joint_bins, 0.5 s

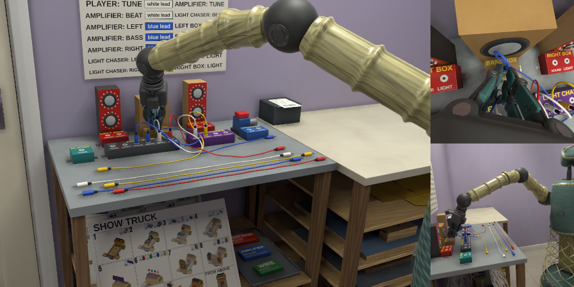R joints 119 -7 -18 54 -2 -52 56, 1051 -328 68, 25 -36 -90, -82 -57 0, 11. Torso joints 525. Base. Camera 131 739 503, 51 -79 -34, -83 -55 3

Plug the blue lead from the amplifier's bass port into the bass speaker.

127 128 128 128 128 128 128 13 128 128 128 128
